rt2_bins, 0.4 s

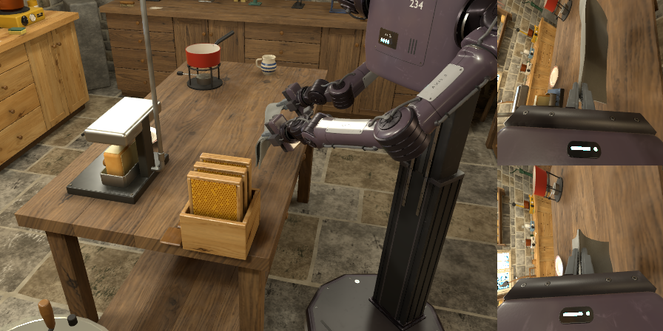R 130 -494 991, 15 -84 -53, -43 42 -80, 5. L 299 -325 992, 4 -87 -49, -43 42 -80, 5. Camera 1003 752 1681, -43 -73 -53, -86 51 0

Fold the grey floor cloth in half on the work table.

0 128 128 128 133 122 138 255 129 130 127 128 127 128 249
